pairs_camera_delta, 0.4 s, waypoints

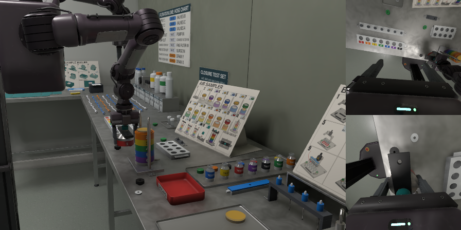R -196 104 1270, -1 97 22, 94 -7 34, 71. L -233 -249 1443, -1 97 23, 43 21 -88, 110. Base. Camera 454, 1 -97 -23

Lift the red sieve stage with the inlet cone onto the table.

R: position x=-1 y=+39 z=+9 rotation rx=+0.2 ry=+0.0 rz=-0.1 grip=-10 | L: position x=+0 y=+0 z=+0 | base forward=+0 left=+0 turn_left=+0.0
